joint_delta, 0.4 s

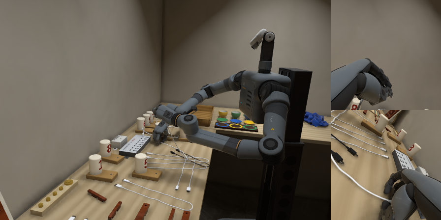R joints 45 55 -66 101 57 -39 13, 589 -114 1, 0 0 -100, 69 72 1, 6, tips 18 30 108, 25 62 109, 6 43 75, -13 40 67. L joints 14 53 -30 110 -13 4 114, 599 103 260, 32 -87 -37, -83 -7 -56, 0, tips 19 -43 122, 24 -55 123, 6 -55 125, -14 -44 56. Torso joints 695. Base. Camera 574 1329 607, 0 -97 -26, -100 0 3

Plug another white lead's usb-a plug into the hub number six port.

R499499499498498501499500t500500500i500500500m500500499r500500500 Lt501483493i500506498m500514493r500500500 B500500500
